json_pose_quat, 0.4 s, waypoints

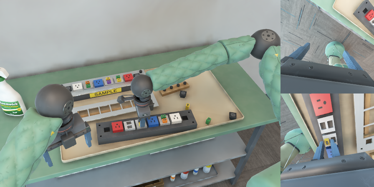R 685 -4 79, 0 0 -100, 93 -37 0, 22. L 545 345 313, 0 0 -100, 0 -100 0, 110. Camera 52 432 1004, 59 -40 -70, -55 -83 1
{"right": {"position": [0.685, -0.004, 0.079], "rotation": [0.002, 0.829, 0.559, -0.002], "gripper": 0.022}, "left": {"position": [0.545, 0.345, 0.313], "rotation": [0.000, -1.000, 0.000, 0.001], "gripper": 0.110}}

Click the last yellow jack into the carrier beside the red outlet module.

{"right": {"position": [0.683, -0.062, 0.109], "rotation": [0.000, 0.854, 0.520, 0.000]}, "left": {"rotation": [0.001, -1.000, 0.000, 0.001]}}
